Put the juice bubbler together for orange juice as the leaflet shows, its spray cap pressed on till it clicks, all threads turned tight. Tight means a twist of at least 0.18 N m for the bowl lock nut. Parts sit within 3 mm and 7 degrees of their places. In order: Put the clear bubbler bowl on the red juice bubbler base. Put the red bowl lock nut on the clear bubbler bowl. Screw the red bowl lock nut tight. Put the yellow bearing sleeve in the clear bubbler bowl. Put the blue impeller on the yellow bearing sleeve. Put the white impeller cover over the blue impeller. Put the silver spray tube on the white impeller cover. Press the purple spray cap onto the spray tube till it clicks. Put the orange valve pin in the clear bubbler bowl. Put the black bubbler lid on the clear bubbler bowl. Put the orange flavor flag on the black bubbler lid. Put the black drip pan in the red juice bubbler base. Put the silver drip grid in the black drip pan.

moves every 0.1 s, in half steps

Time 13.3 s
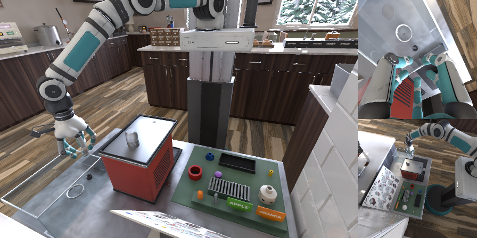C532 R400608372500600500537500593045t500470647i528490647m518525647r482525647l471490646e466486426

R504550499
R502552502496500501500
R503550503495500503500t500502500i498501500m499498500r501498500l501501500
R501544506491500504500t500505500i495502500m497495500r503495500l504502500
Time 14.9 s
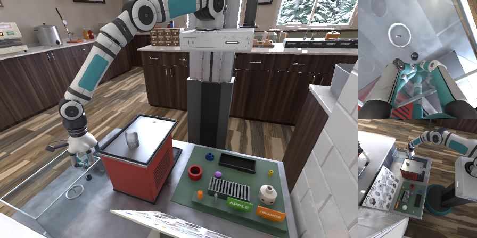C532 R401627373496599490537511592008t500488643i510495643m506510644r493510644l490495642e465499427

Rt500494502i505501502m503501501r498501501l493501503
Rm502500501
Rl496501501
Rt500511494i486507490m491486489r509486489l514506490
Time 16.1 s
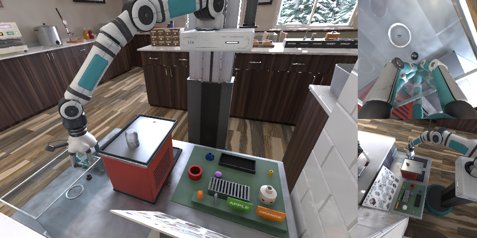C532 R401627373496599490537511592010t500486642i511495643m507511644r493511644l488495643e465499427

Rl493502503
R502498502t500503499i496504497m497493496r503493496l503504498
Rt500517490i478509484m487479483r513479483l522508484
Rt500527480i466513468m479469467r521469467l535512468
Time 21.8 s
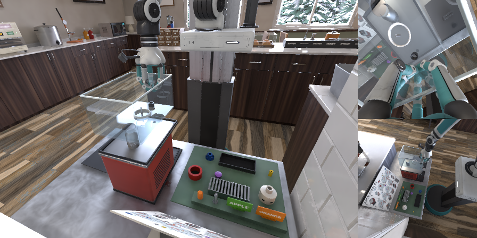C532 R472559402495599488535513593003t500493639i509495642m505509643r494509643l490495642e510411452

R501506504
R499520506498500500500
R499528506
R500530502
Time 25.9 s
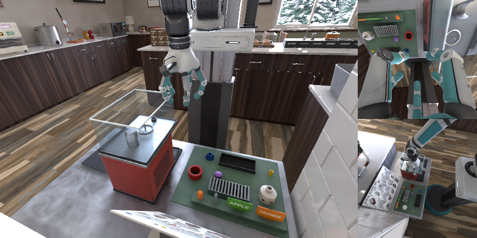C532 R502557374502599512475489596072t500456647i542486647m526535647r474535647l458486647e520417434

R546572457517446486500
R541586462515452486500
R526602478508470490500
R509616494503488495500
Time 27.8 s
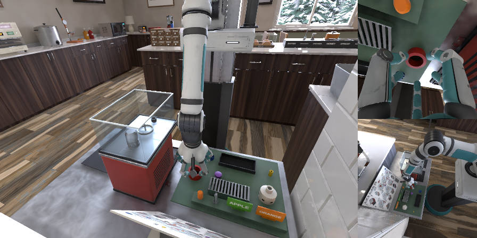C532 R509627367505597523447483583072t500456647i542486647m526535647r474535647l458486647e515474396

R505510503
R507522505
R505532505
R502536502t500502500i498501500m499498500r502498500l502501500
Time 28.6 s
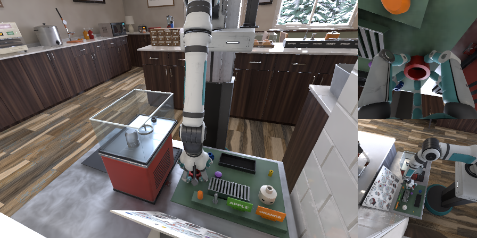C532 R510638368506597523447483583058t500462645i535489645m522529645r478530645l465489645e516484395

Rt500511497i485505495m491487495r509487495l515505495
Rt500518494i477508490m486480490r514480490l523508490
Rt500526488i466511481m480472481r521472481l533511481
Rt500531483i460513473m476467474r525467474l539513474
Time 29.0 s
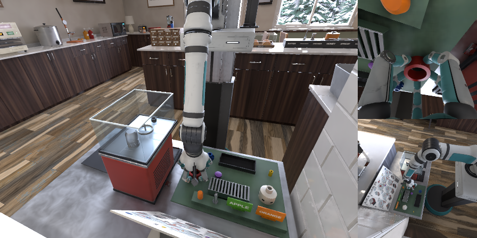C532 R510638368505597523447483583051t500465645i532490645m520526644r480527644l468490644e516484395

Rm475468474l539512474
Ri460512473m475468474r524467474
hold
hold
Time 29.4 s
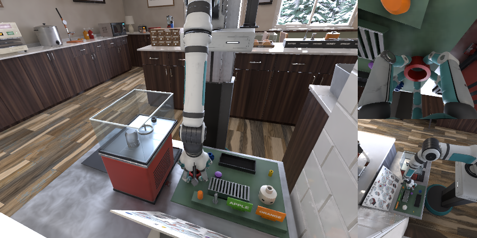C532 R510638368505597523447483583051t500466645i532490645m520526644r480527644l469490644e516484395

R498478500498498500500
R496454499498494498500
R491422498497486497500
R487398497497478495500
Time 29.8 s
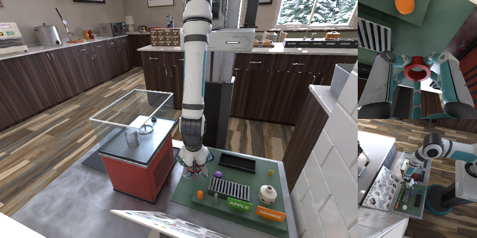C532 R509629367505597522442485580051t500466645i532490645m520526644r480526644l469490644e516475396

R484382493495470495500
R482376492493466495500
R480374492493464495500
R480376492495464495500
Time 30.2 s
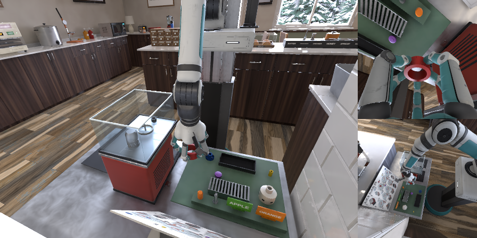C532 R506603365504598517424491565051t500466645i532490645m520526644r480526644l469490644e516452404

R482376494495464495500
R480376492495464495500
R475378491493458495500i460511473r525468474
R469386491493448495500
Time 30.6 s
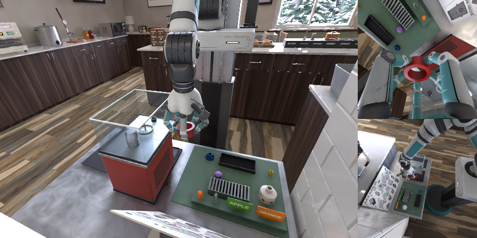C532 R501576363502599513409497541051t500466645i532490645m520526644r480527644l469490644e517434416

R467398491493442495500
R465408491491440496500
R464420494491438496500
R462434494491438498500
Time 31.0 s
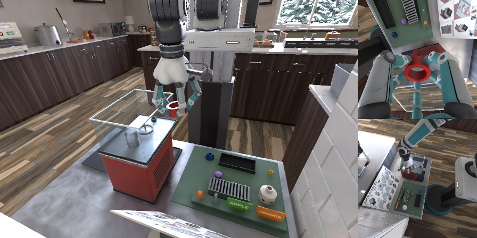C532 R494556361501600507400501497051t500466645i532490645m520526644r480527644l469490644e517423427

R462454494492438500500
R460472497492438502500
R460488497490438502500
R459496499490438502500
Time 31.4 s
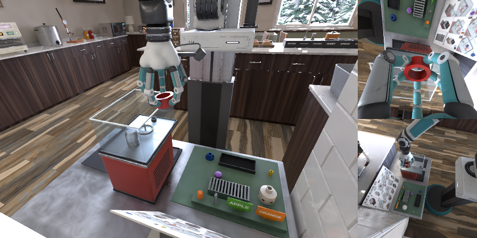C532 R486550359498600500412499453051t500466645i532490645m520526644r480527644l469490644e515420431

R459500501493438504500
R460500503493438506500
R460502503492438508500
R458504505492438508500
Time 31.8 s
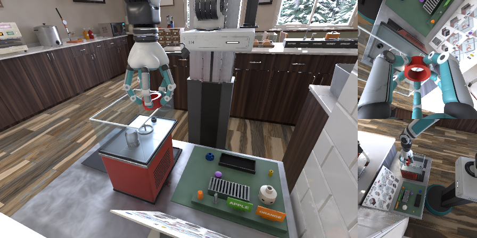C532 R477550359496600493443492418051t500466645i532490645m520526644r480527644l469490644e512420433

R458506505494438508500
R457510508494438510500
R457516508494438512500
R456520512495438513500
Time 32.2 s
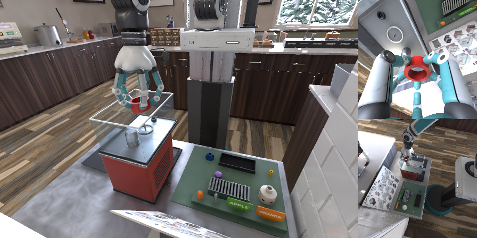C532 R468553360494599486486486402051t500466645i532490645m520526644r480527644l469490644e508421433

R456526512495438513500
R458534512495440513500
R461554511495446513500
R470568511496456511500t500530483i459511472m474469474r526468474l539511474
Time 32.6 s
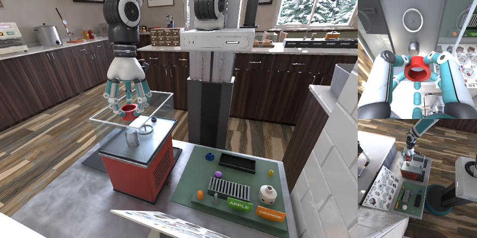C532 R458561361492598480530483406051t500466645i532490645m520526644r480527644l469490644e502425432

R481562508497474507500
R493546504
R500524502
hold
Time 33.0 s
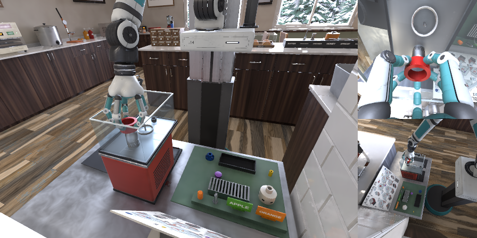C532 R456572362492597478541483410051t500466645i532490644m520526644r480527644l469490644e498431428

hold
hold
hold
R500506502504500499500
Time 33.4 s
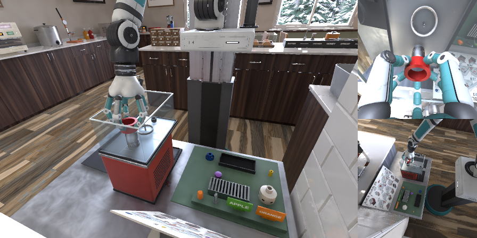C532 R456572362491597478541483410051t500466645i532490644m520526644r480527644l469490644e498431428

R500514502508500498500
R500520500505500497500
R500524500503500497500
R500526502
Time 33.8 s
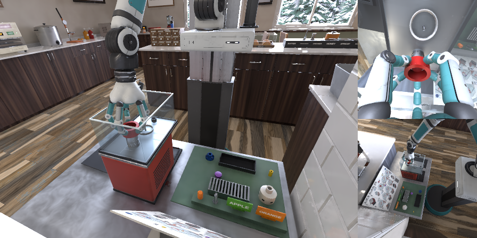C532 R456577362493598482541486410051t500466645i532490644m520526644r481527644l469490644e496434425

R500522498
R500522500
R500520500
R500520500
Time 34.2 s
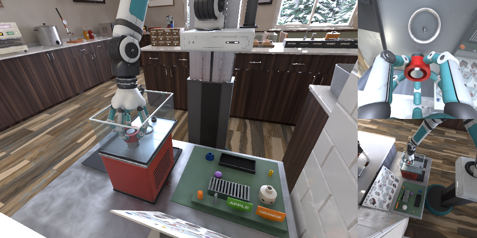C532 R456581362493598481541486410051t500466645i532490644m520526644r480527644l469490644e495437423

R500520500
R500520500
R500520500
hold
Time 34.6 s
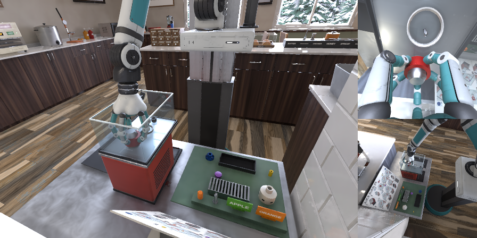C532 R456586362493598481541486410051t500466645i532490644m520526644r480527644l469490644e494440422

R500504500
hold
hold
R500496502495534495500t500525487i465508479m477474481r523474481l533508481
R502494502485568489500t500520491i472506485m482480487r519480487l526506487
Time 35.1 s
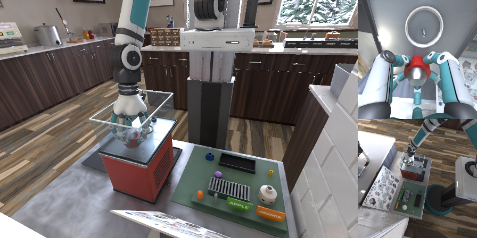C532 R456586362492598480533483407051t500466644i531490644m520527644r480528645l468491644e494440422

R502492502486582485500t500515494i478504490m485485491r516483490l522503491
R502492502490582482500t500512495i481503492m486487492r513486492l518501493
R502492500489582480500t500510497i483503493m487489493r511487493l515499495
R502492500489576480500t500507498i487502495m490492495r507490495l510500497
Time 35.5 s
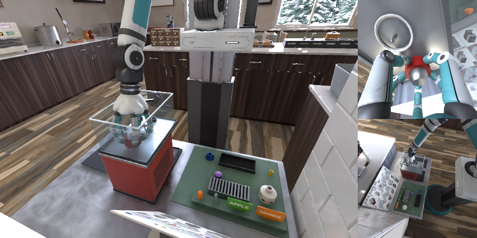C532 R456586362490597478473476407053t500466644i532489645m521528646r481529646l469491644e494439422

R502494500493548485500t500503499i496501498m496497498r503497498l504500499
Rt500501500i500501500m500500499r500501500l500501501
R502496500496502499500t500500499l500501500
R502496500496492501500i501501500m500500499r500501500l499500500
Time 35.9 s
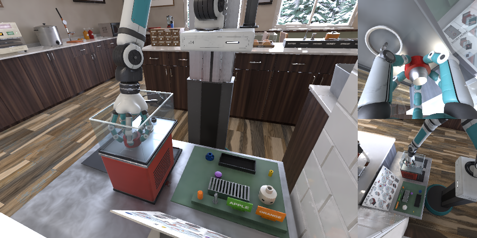C532 R456585362491597478452476415057t500464645i533489646m522529646r480531646l467491645e494439422

R502498500502458510500t500500499i501500500
R500498502506424519500t500499500i502500500m501501501r500501500
R500498502507406523500m501501501
R500498502507400523500m501501500
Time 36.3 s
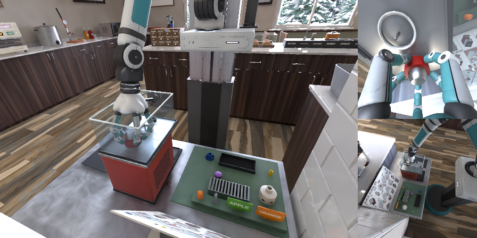C532 R457585362491597477499477403059t500463644i535489646m523530646r479532646l465490645e494439422

R500498502509400523500
R500498502510400524500t500497502i500500501m499499500r499498500l497498501
R502498502508402525500t500500503i497500501m497497501r500496501
R502498502507410523500t500501502
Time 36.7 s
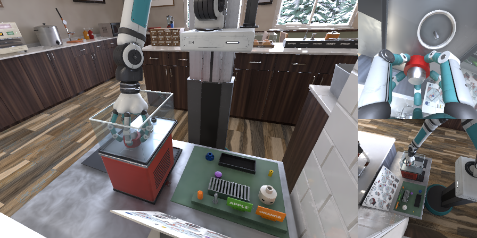C532 R457585362491597477568489428059t500461646i535489647m522529646r479530646l463488646e494439422

R500498502505442515500t500504500i500499500m498498500r501497500l498499501
R498498500501482504500i495501498m498497498r502497498l504501499
R498498500496536491500t500506497i490503496m495493496r506493496l510503497
R498498500494578481500t500509496i485505495m492490495r508490495l514505496
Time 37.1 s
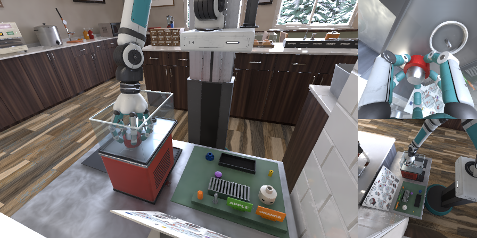C532 R457585362491597477578492438054t500464646i534489646m520527646r480528646l465489645e494439422

R500498502491596477500r507489495l511503497
R500496502490600476500i487505495m492490495l509502497
R500496502490600476500r506488495
R500498502490600474500i488505495
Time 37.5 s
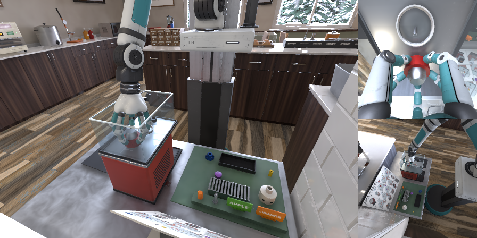C532 R456585362490597478515479403053t500465645i532489646m521527646r481529646l467490645e494439422

R500498502488600474500m491490495l509501498
R500498502488594476500t500505499i491504497m493493497r505490496l507500499
R500498502493560485500t500501500i497501499m497497499r502497499l502500500
Rt500499500i501499500m500500499r500501500l499500500
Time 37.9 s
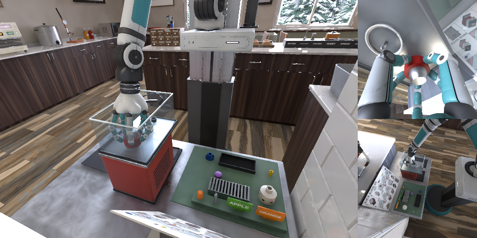C532 R456585362491597478453476415054t500465645i532490646m521527647r480529646l467490645e494439422

Rm500500499
R500500502498492500500t500499500i501499500m500500499r499500500l499500500
R500500502502458510500t500499500i501499500m500501500r499500500
R501498504506422519500t500498500i502499500m501502500r499502500l498499500
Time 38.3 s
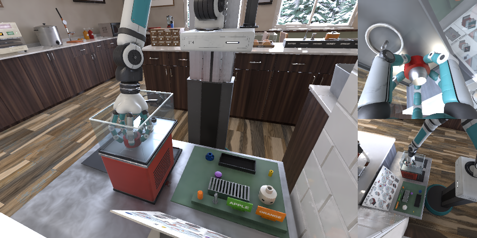C532 R456585362491597477464475410057t500463645i534489646m522529646r479530647l465490645e494439422

R503498503507406523500t500498500
R500498502507402523500t500499500m501501500
R500498500510400524500t500501500i501500500
R500498502510400524500t500499501i499501500m499500500r500498499l499499501
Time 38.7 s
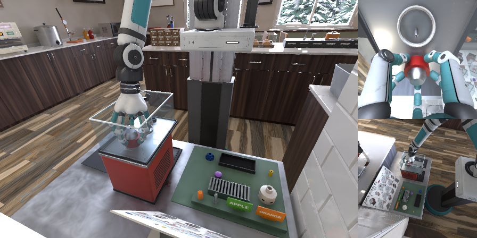C532 R457585362491597477536482409061t500462645i535488646m523530646r478532647l463489645e494439422

R500498502509402523500t500502501i497501500m497498500r502496500l502500502
R498498502507410521500t500503501
R498498500504442516500t500504500l504501500
R500498500501482506500t500501500i497500499r501498499l502500499
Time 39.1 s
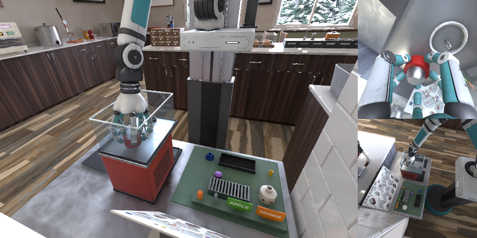C532 R457585362491597477584495446055t500464647i535490647m520528646r480529647l464489647e494439422

R500498500496534493500t500504498i491502497m496495498r504494497l507502497
R500498500494578481500t500508497i486504495m493491496r507490496l512504496
R500498502490598476500t500509497i485505495m493490496r507489496l512504496
R500498502490600476500r506489495
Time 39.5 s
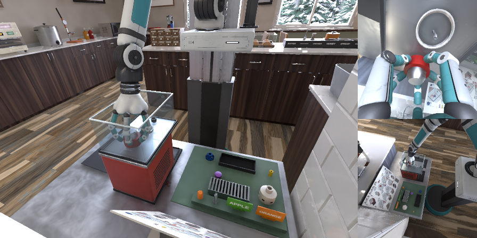C532 R457585362491597477551485415052t500465646i533489646m519527646r481528646l466490646e494439422

R500498502490600476500l511502497
R500498502490600476500t500507498m493490495r506487494
R500498502488600474500i486504494
R502498502488594476500t500505499i489503496m495492496r504490496l507501498
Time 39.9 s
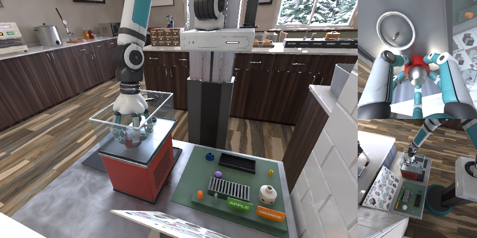C532 R456585362490597478477476406052t500465645i533491647m520527646r481529646l467490645e494439422

R502498502493558485500t500502500i497501499m498497499r501497499l502501500
Rt500499500i500499500m499500500r499500500l500501500
R502500502i501499500m500501500r499500500l499500500
R500500502498492500500i501499500r499500500l499500500
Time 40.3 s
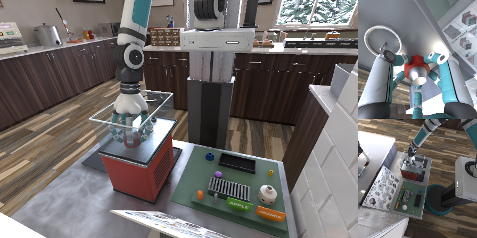C532 R457585362490597477453476415056t500464646i534490647m520529647r480531647l466489646e494439422

R500500502502460508500t500499500i502499500m501500500r499500500
R500498502506424517500t500497500i503499500m502502500r499502500l498500500
R500498502507406523500t500497500i503499500m502502499r499503500l497500500
R500498502508400525500t500499500
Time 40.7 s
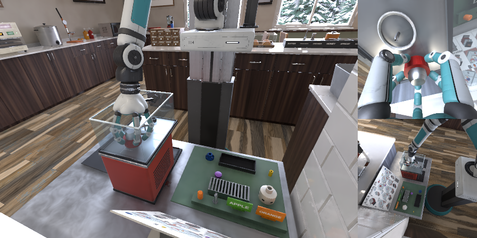C532 R457585362491597477499477403060t500462646i536489647m522530647r479532647l463489646e494439422

R500498502508400525500t500499500i503499500m502502500r498502500l499499500
R500498502510400524500t500500501i497500500m499499501r500497500l500499501
R500498502510402524500t500503501i495501500m498497501r502494500l503500501
R500498500507410521500m497496500l504501501
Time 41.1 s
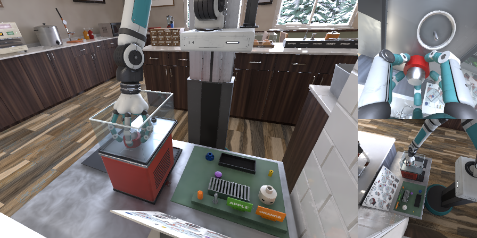C532 R457585362491597477568489428060t500462646i536489647m522530647r478531647l463488647e494439422

R498498502505442513500t500504500l505501500
R498498500501482504500t500503499i495501498m497496498r502497498l504501498
R500498500496536493500t500506497i489502496m494492496r505492496l508502496
R500498502494578481500t500509496i485504494m492488494r508489494l512504495
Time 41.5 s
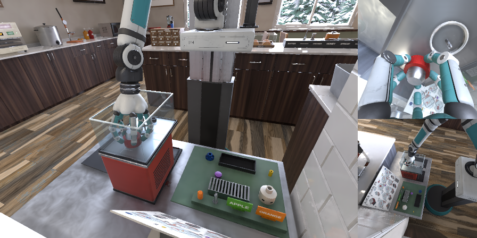C532 R457586362491597477578492438054t500464646i534489647m520528646r480528646l466489646e494439422

R500496502491596477500m492489495r507489495
R500496502490600476500i487505495
R500496502490600476500t500507498l510501497
R500496502488600474500i487506495
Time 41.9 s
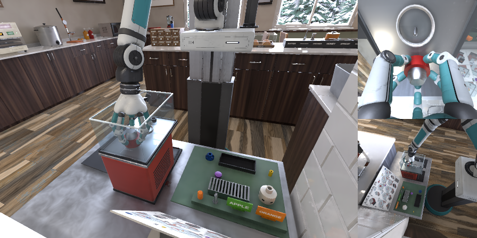C532 R456586362490597478516479403053t500465645i533489646m520527646r481529646l467491645e494439422

R502498502488602474500
R500498502488594476500
R500498502493560485500
Ri489505495m490490494r507488495l509500498
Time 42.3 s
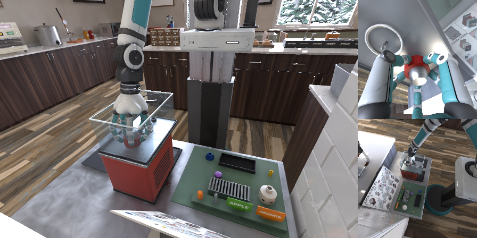C532 R456585362490597478453476415053t500465645i532490646m521527647r481529646l467491645e494439422

hold
hold
Rt500503499i494503498m495495497r503494498l505500499
R500500502498498498500t500499500i500499500m501500500r501500500l500501500
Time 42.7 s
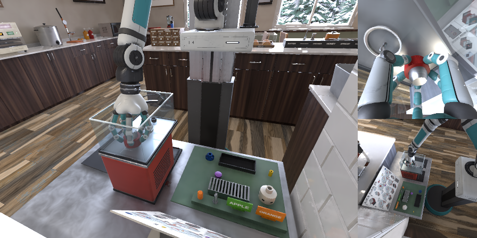C532 R456585362490597478452476416054t500465645i532490646m521528647r480529646l467491645e494439422

Ri501500500r500501500l499500500
R500500502498492500500t500499500m501500500
R500498502502458510500t500499500i501500500m500501500r499500500l499499500
R500498502506424517500t500499500i501499500r499500500
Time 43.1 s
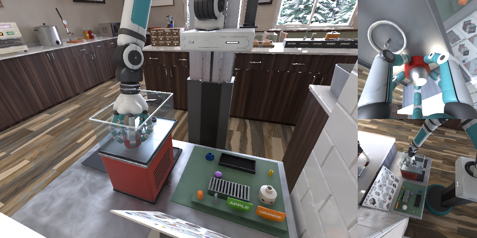C532 R456586362491597477472475407058t500463645i534490647m522529647r479530647l465490645e494439422

R502498502507406523500t500497500i502499500m501502500r499502500l498499500
R500498502508400525500t500498500
R500498502510400524500t500499500
R500498502510400524500t500499501i498500500m497498499r500498500l499499501
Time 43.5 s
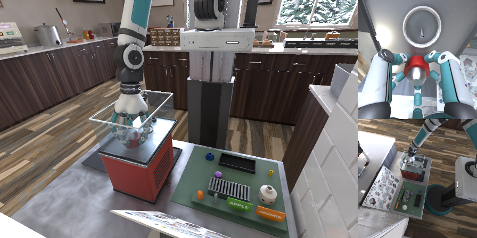C532 R457586362491597477545484412061t500461645i535489647m523531647r478532647l463489645e494439422

R500498502509402523500t500502501i497500500r502496500l502500501
R500498500507410521500m497497500l498498501
R498498500505442513500t500504501
R498498502501482504500t500501500i497500499m499499500r501498499l502500500
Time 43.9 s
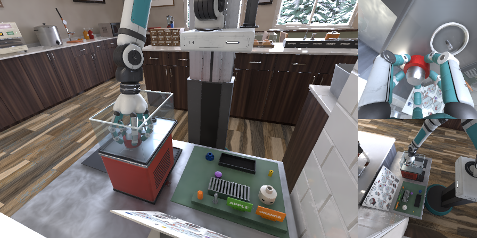C532 R457586362491597477585495447055t500463647i535490647m520528647r480529647l462488646e494439422

R498498500496536493500t500504498i491502497m496495497r504494497l508503498
R500498500492578483500t500507497i486503495m493491495r507489495l513505496
R500498500491596477500t500508497i485504495m493490495r507488495l512504496
R500496502490600476500
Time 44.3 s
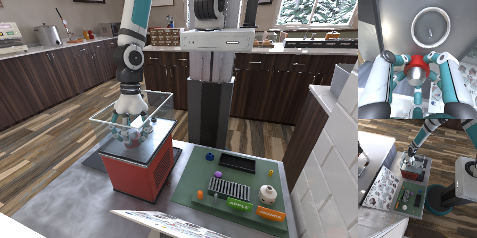C532 R457586362491597477543483411052t500465645i533490646m519526646r481529646l467489645e494439422

R500496502490600476500i486505495r506488495
R500498502490600476500r506487495l510502497
R500498502488602474500r506486494
R500498502488594476500t500505499i490503496m494492497r504489496l507502498
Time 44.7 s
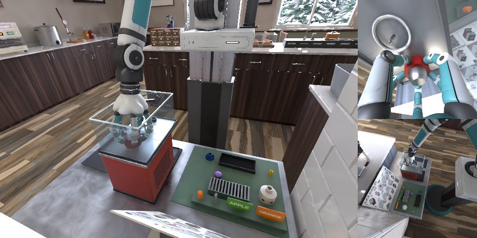C532 R456586362490597478469476408053t500465645i532491647m520527646r481529646l467489645e494439422

R500498502493558485500t500502500i497501499m498497499r502496499l502501500
Rt500499500i500499500m500500499r499500500l499500500
R502500502i501499500m500500499r499501500
R500500502498492500500t500499500m500500499l499500500
